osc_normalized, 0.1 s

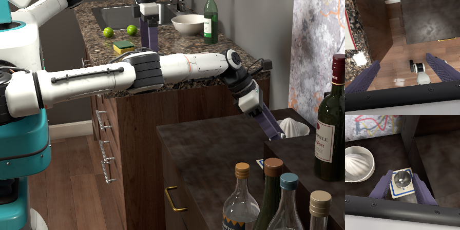R 740 -98 82, 52 -21 -83, -37 -93 0, 54. L 467 284 237, 0 0 -100, 0 -100 0, 128. Camera 171 -1310 745, 20 89 -41, 97 -24 -4

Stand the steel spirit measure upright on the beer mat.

[0.000, 0.000, 0.000, 0.000, 0.000, 0.000, 0.08, 0.000, 0.000, 0.000, 0.000, 0.000, 0.000, -1.00]
